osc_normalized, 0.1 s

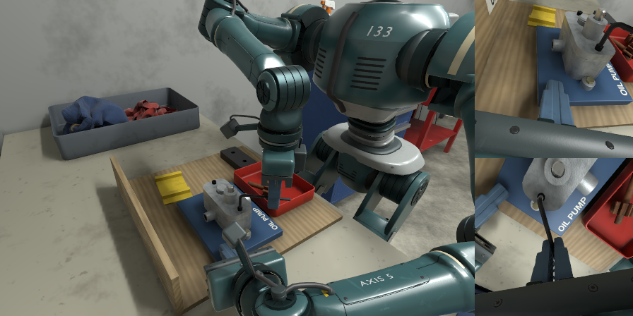R 406 112 113, -2 -1 -100, -65 -76 2, 4. L 510 113 42, -18 -88 -44, -98 21 -2, 0. Base. Camera 676 396 432, -47 -72 -51, -84 55 1

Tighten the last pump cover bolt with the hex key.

[0.020, 0.018, 0.000, 0.001, 0.001, -0.110, 0.99, 0.000, 0.000, 0.000, 0.000, 0.000, 0.000, 1.00, 0.000, 0.000, 0.000]
